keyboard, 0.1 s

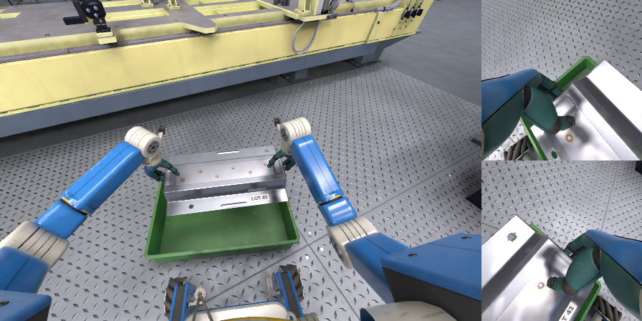R 139 584 488, -55 83 5, 82 54 18, 22, tips 15 19 123, 20 61 124, 3 52 123. L -264 586 445, 51 84 17, 85 -53 2, 21, tips 14 -22 123, 22 -61 124, 5 -55 125. Base. Head -6 48. Camera 891, 0 75 67, 100 0 0

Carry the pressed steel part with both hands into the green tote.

R> f9 x15 L> f9 x15
